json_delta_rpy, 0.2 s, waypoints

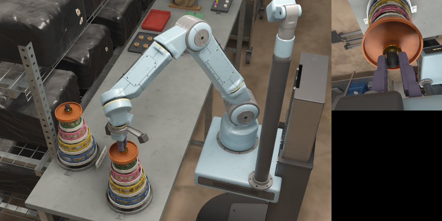R 395 354 275, 0 0 -100, -1 -100 0, 17. Base. Camera -85 1289 1382, 24 -70 -68, -95 -30 -3

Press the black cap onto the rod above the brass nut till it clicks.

{"arm": {"position": {"x": 0.1, "y": 0.0, "z": -11.7}, "rotation": {"roll": -0.1, "pitch": 0.2, "yaw": -0.3}, "grip": 0.01}}
